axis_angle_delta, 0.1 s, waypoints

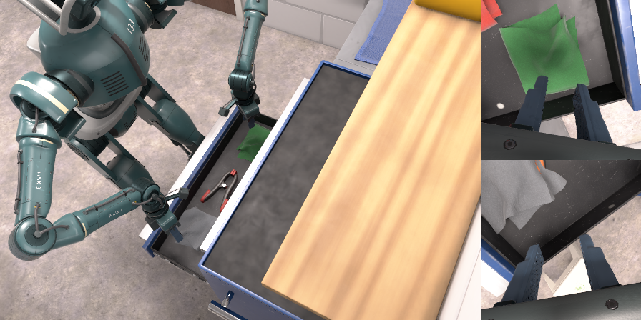R 341 -255 160, 23 -9 -97, 91 -34 25, 41. L 334 201 141, 1 0 -100, -84 54 -1, 29. Base. Camera 886 -516 1417, -34 38 -86, 86 49 -12

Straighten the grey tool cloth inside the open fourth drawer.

right position: -0.5 0.5 -1.9; rotation: -0.63 0.75 -0.19 0.3; gripper: 2.7
left position: 0.0 0.0 0.0
base: 0.0 0.0 0.0
